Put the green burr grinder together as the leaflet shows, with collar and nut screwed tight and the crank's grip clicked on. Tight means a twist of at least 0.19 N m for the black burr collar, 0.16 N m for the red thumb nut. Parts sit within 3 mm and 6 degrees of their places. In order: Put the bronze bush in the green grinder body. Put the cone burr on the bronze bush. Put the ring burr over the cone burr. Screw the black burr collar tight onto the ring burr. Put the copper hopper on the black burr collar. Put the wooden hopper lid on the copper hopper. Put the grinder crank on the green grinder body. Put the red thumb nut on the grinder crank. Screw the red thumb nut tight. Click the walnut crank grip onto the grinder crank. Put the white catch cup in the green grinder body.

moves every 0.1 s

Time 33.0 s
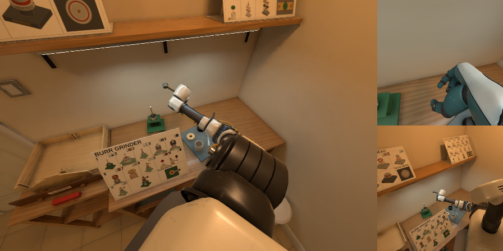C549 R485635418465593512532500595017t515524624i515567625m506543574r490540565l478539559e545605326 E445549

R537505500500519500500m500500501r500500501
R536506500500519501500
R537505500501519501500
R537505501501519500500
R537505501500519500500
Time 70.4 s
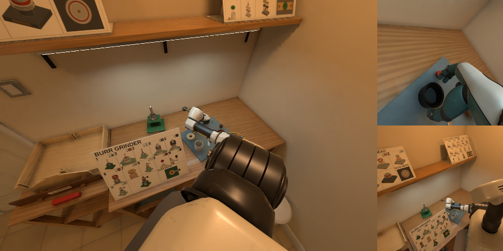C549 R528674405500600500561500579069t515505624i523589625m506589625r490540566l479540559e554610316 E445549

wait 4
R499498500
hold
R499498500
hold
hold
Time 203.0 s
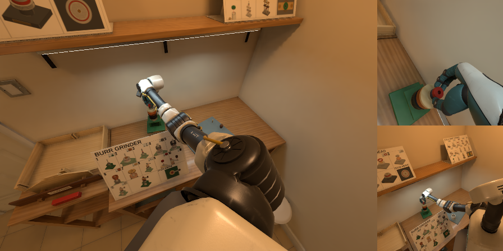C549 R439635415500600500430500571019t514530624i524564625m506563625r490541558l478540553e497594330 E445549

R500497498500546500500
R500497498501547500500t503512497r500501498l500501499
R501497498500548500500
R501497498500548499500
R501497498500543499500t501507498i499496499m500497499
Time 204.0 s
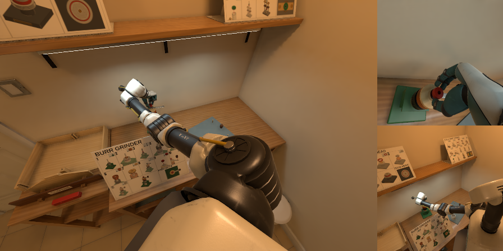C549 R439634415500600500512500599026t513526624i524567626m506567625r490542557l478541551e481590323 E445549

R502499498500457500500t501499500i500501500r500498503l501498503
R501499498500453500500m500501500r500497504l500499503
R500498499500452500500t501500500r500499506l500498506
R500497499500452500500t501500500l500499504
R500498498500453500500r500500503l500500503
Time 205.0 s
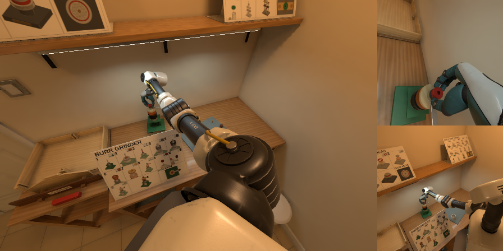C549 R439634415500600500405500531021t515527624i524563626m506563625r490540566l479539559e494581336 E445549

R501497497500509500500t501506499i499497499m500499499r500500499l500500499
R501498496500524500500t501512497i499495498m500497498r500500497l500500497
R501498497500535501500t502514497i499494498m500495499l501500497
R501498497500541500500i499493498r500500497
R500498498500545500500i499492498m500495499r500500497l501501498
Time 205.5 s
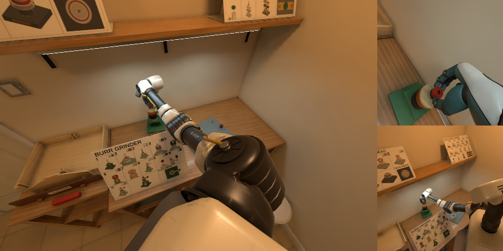C549 R439634414500600500433500574018t514530624i524563626m506563625r490540563l479539557e497595330 E445549

R500498498500548500500t503511497l500500498
R500498498501548500500r500500497l500500498
R500498498500547499500t504511497r500500497l500500498
R500498498500548499500t503510497
R500498498500540499500t501505499i499497499m500498499r499500500
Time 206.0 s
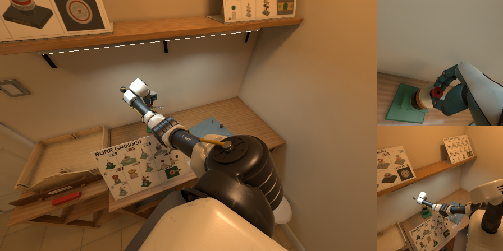C549 R440634415499600500510500599019t514529624i524563626m507562625r491540559l479540553e485593323 E445549

R500498497501529499500t499500500i500501500m500501500r500500502l500500501
R500497497500513500500t500498500i500503500m500503500
R501498498500497500500t501496500i500504500m500504500
R501498498500478500500t501497500
R501498498500463499500i500503500l500500501
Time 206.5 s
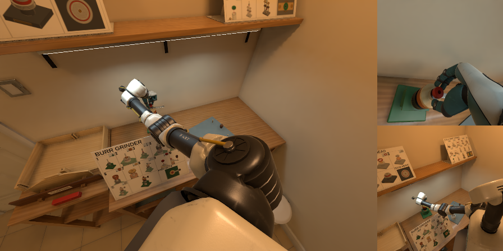C549 R440634415500600500515500599026t514525624i524567626m507566625r491540561l479540555e482591323 E445549

R501497499500455500500t501500500m500501500r500500502l500500502
R501497499500453500500r500501503l500499504
R500498499500453500500r499501503l501499503
R500498499500452500500r500500502l500500502
R499497499500454501500r500500502l500500501
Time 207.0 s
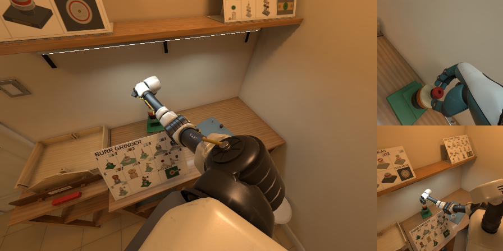C549 R439635415501600500431501572028t515525624i524568626m507567625r490540564l479539558e495596328 E445549

R500497499500456501500l500500501
R500497498500462501500t500505500i499493499m500496500
R500497498500471501500
R500497498500483501500m500496500
R500497498500499501500t500499500i500499500m500496500
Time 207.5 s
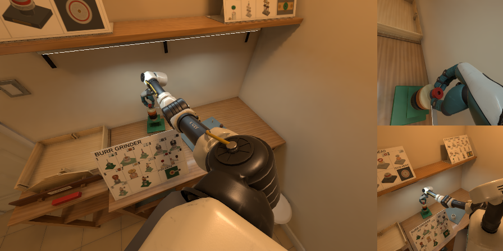C549 R439635415500600500405500530022t516526625i524563625m507563625r490540566l479539559e494581336 E445549

R501497498500515500500t500506499m500499500
R501497498500528500500t500511497i500497499m500498499r500500498l500501498
R501498497500537500500t500515496i499495498m499496498r500500497l501500497
R501498497500543500500t501513496l501501497
R501498498500546500500t502513497i499494499m499493498r500500497l501501498
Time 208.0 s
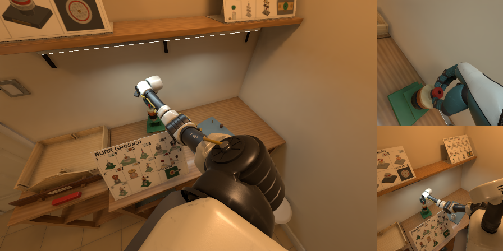C549 R439635414500600500431500572019t514529624i524563625m506564625r491540563l479539557e496595329 E445549

R501497498500548500500t502512497m500493497r500500497l500500498
R501497498500548500500i499493498l500500498
R501498498500548500500r499500497l500500498
R501498498500546499500t501509498i499495498m500495498r500500498
R501497498500536499500t500503499i500499500m500498500r500500501l500500501
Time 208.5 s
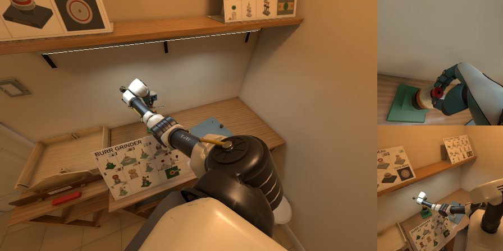C549 R440635415499600500515500599019t515529624i524563625m506564625r490540559l479540554e484592323 E445549

R501497498501524499500t500499500i500502501m500501501
R501497498501507499500t500497500i500504500m500503500
R501498498500491499500i500504500m500504500
R501498498499473500500t500498500
R501499498499461500500t500499500i500502500r500500501l500500501
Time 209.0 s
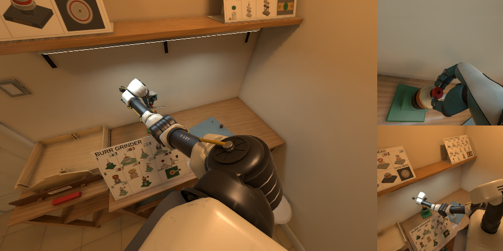C549 R440634415500600500503500600027t515526624i524567625m507568626r491540561l479540555e483591323 E445549

R501498498500454500500r500500502l500500502
R500498499500452501500
R500497499500452501500r500500502l500500502
R499497498500453501500r500500502l500500502
R499497498500454501500
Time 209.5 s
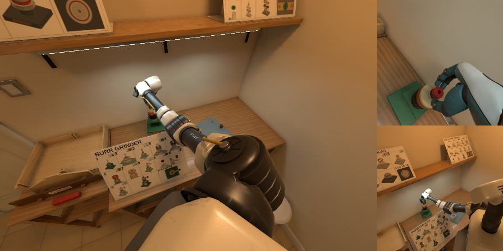C549 R439635415501600500428501569028t515525624i524568625m507568626r491540564l478540558e496596329 E445549

R500497499500457501500t500502500i500498500m500497500r500500502l501499502
R500497499500464501500t500505500i500495500m500494500
R500497498500473501500
R500497497500484501500t501500500i500495500m500495500
Rt500503499i499499500m500498499
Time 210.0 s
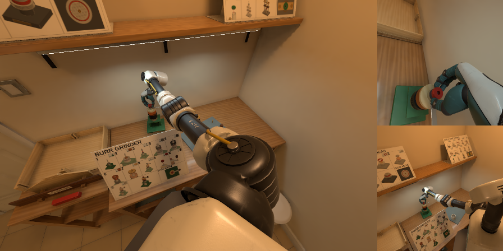C549 R439635415500600500404500528021t516527625i524564626m507563626r491540566l479539560e493579337 E445549

Rt500509498i499498499m500497498r499500498l500500498
Rt500515496i499497498m500496497r500500497l500500497
Ri499496498l501500497
R501497497500501500500i499495499m499494498r500500497l501501497
R500497497500507500500r500500497
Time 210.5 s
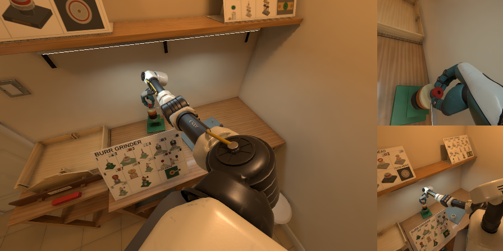C549 R439635415500600500404500529019t516529624i523563625m506563625r490540562l479540556e493579337 E445549

R500497498500515500500l500500498
R500497498501526500500t500513497r500500497l500500498
R501497498501535500500
R501497497500541500500r500501497l500501498
R501498498500545500500
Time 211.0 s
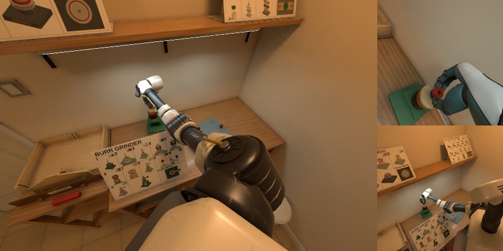C549 R439635414500600499434500575019t514530624i523563625m506564626r491540558l479540553e497595329 E445549

R500498498500548500500
R501497498501548500500m500493497r499501499l500501498
R501498498500547499500
R501498498500547499500t501510497l500501499
R501497498500539499500t500504499i500498499m500497499l500500501
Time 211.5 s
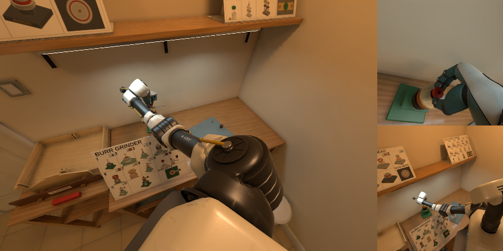C549 R439635415499600500512500599019t514529624i523563625m506563625r490541557l478541551e484593323 E445549

R501497498500527499500t500499500i500501500m500501500r501499501
R501497498500510499500t500497500i500503500m500503500
R501497497500495500500t500497500i500504500m500504500
R502498498500477500500
R502499498500463500500i500502500m500502500r500500501l500499501
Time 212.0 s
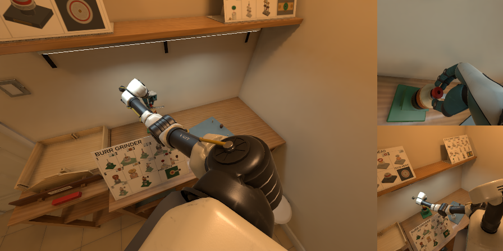C549 R440634415500600500507500600027t513526624i524567625m506568626r491540558l478541552e482591323 E445549

R501499499500455500500t501499500r499500503l501499504
R500498498500452500500t501500500r499499504l500500503
R499497499500451500500t501500500r499500506l500499503
R499498498500452501500t501500500l500500502
R500497499500454501500r500501503
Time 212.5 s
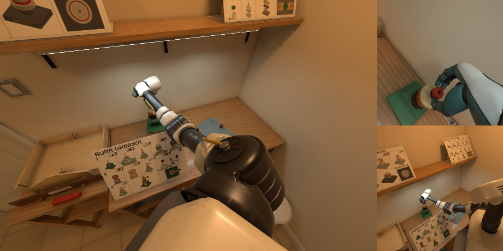C549 R439635415501600500430501571027t515525624i524568625m506568626r490540564l478540557e495596328 E445549

R500497498500456501500r500500502l500500502
R500497499500463501500t500505500i500495500m501494500l501499503
R500498498500472501500
R500497498500485501500t500505500i500495500m500494500
R500497497500500501500t500502499i500499499m500499499
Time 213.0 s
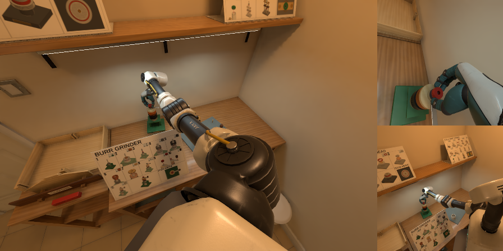C549 R439635415500600500405500530021t515527625i524564626m507563626r490540566l479539560e494581336 E445549

R501497497500516500500t500507498i500497499m500498498r500500499l500500499
R501497497500529500500t501513497i499496499m500496498r500500497l500500497
R501497497500538500500t501513496i499494498m500495498l501500497
R500497497500543500500t503513496i499494498m499494498r500500497
R500498498500546500500t503512497i499492498m499493498r500500497l501501498
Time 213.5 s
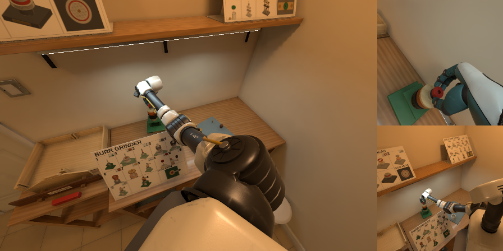C549 R439635414500600499438500578018t514530624i524564625m506563625r490540563l479539557e496595329 E445549

R500497498501548500500l500500498
R500497498501548500500r500500497l500500498
R500497498500548500500r500500497l500500498
R500497498500545499500t502509498i499495499m500496499r500500498
R500497498500536499500t501503500i500499500m500499500r500500501l500500501
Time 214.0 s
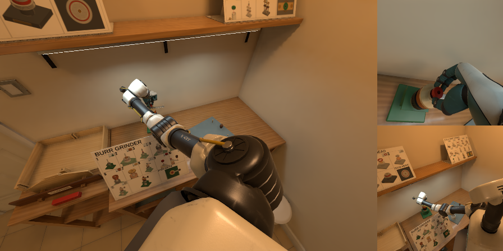C549 R440635415499600500509500600018t514529624i524564625m506562625r490540559l479540554e484592323 E445549

R500497498500523499500t500499500i500502500m500502500
R501497498500505499500t500497500i500504500m500504500
R501498498500489499500i500504500
R501499498500472500500
R501498498500460500500t501499500m500502500r500500502l500500502
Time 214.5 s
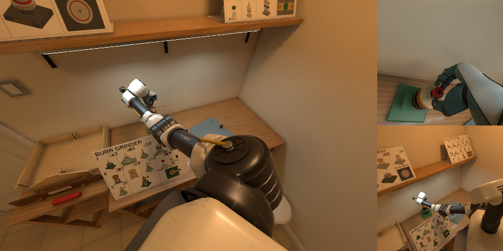C549 R440635415500600500502500600026t514526624i524568626m506566626r490540561l478540555e483592323 E445549

R501497498500454500500
R501497499500452500500r500500502
R500498499500452500500r500500502l500500502
R500498499500453501500r500500502
R499497499500455501500r500500502
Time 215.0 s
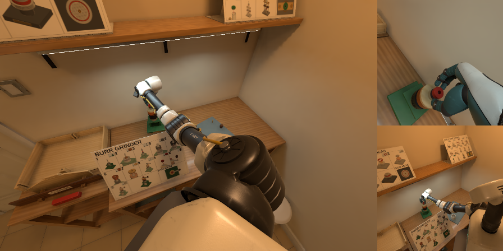C549 R439635415501600500427500568027t515526624i524568626m506568626r490540564l478539558e496595329 E445549

R500497498500458501500t500504500i499495500m501496500r500501502l501500502
R500497498500465501500t500505500i499494500m501495500
R501497498500474501500t500503500i500494500m500494500
R500497498500490500500t500503499i500499499m500499499
R500497498500505500500t501508498i500497499m500498499r500500498l500500498
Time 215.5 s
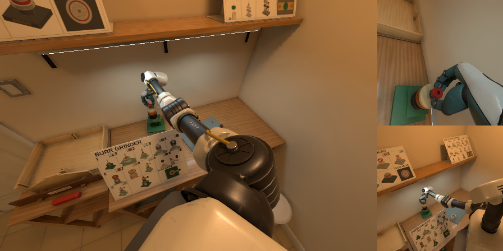C549 R439635415500600500405500531021t515527625i524563625m506563625r490540566l479539560e494581336 E445549

R501498497500521500500t501513497i499495498m500497498r500500497
R501498497500532501500t502514496m500496498l501500497
R500498497500540501500t502514496i499493498m499494498r500500497
R500498497500544500500r500500497l501500498
R499498497500547500500i499492498l500500498
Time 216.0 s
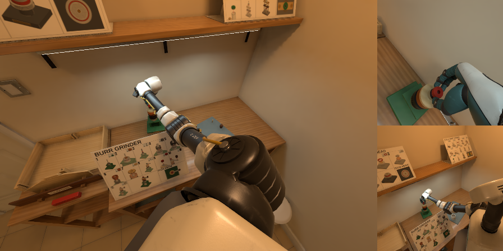C549 R439635415500600500435500576018t514530624i524564625m506563625r490540562l479540556e496596328 E445549

R500498498500548500500t503512497r500500497l500500498
R500497498500548499500
R500497498500547499500r500500497l500501498
R500497498501542499500t501507499i499496499m500497499r500500499l500500499
R500497498501533499500t500501500i500499500m500499500r500500501l500500501
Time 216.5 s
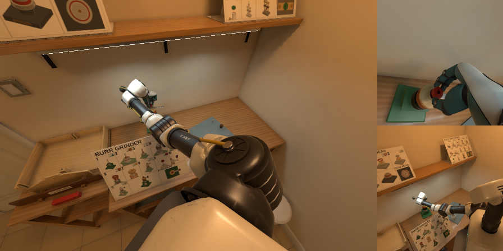C549 R440635415499600500518500598019t514529624i524563626m506562625r491540559l479540553e483592323 E445549

R500497498500518499500t500499500i500502500m500502500
R500497498500501500500t500497500i500504500m500504500
R501498498500484500500
R502498498500468500500
R502498499500457499500t501500500i500502500m500502500r500500502l500500501
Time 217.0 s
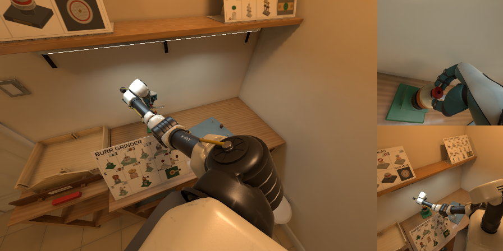C549 R440635415500600500497500600026t513526625i524567626m506566625r491540560l479540555e484593323 E445549

R500498498500453500500l500500502
R500498499500452500500l500500503
R500498499500452500500t501500500r500500502l500500502
R500497499500453501500l500500502
R500497498500456501500r500500502
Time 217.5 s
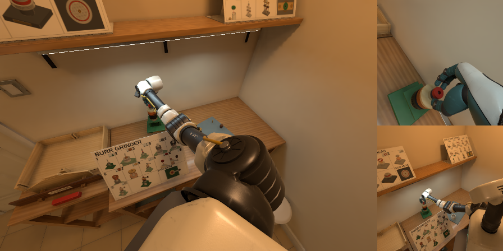C549 R439635415501600500423500564027t515526625i524568626m506568625r491540563l478540558e496595329 E445549

R500497498500460501500t500506500i499494500m501495500r499500503l501499502
R500497499500468501500
R500497498499478501500t500503500i500494500m500495500
R500497498500489500500t500503499i500499500m500499500
R501497497500496500500t500509498i500497499m500498499r500501499l500500499
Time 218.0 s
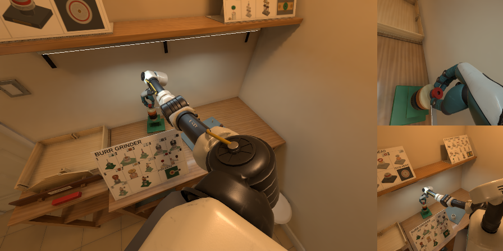C549 R439635415500600500404500527021t516527625i524563626m506563626r490540566l479539560e493578337 E445549

Rt500514496i499496498m500496498r500500497l500500497
Rt499516496i499495498m500495498l501500497
R500497498i499493498m499494498r500500497
R500497498500504500500r500500497l501501497
R500497498500509500500
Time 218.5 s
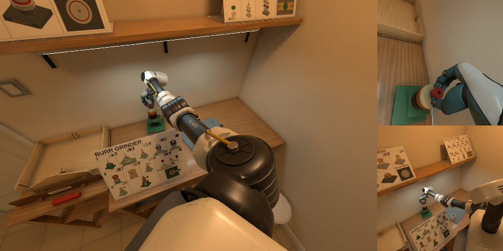C549 R439635415500600500405500530018t516529625i524562625m506563625r490540562l479539556e493579337 E445549

R501497498500519500500r500500497l500500498
R501497498501531500500t500515496r500501497l500500498
R501498498501539500500
R501498498500544500500r500501498l500501498
R501498498500546500500
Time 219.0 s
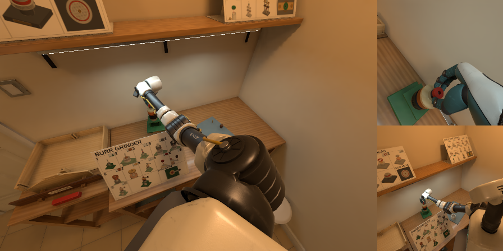C549 R439635415500600500434500575018t515529625i524562625m506564625r490541558l479540553e496596329 E445549

R501498498500547500500
R501498499500547500500t502514496m500493497r500501498l500501499
R501498498500547499500
R501497498501544499500t501509498i499496499m500495498r500501499
R501497498501535499500t500502500i500499500m500499500r500499501l500499500
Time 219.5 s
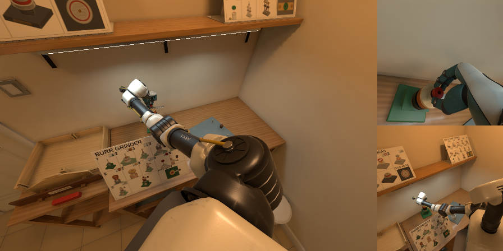C549 R439635415500600500516500599019t515529625i524562625m506564625r490542556l478541551e483592323 E445549

R502497498501521499500t499498500i500501500m500502500l500499501
R502497498500504500500t499497500i500503500m500504500
R501498498500488500500t500496500i500505500m500505500
R501498498500471500500m500503500
R501499498500458500500r500500502l501500501
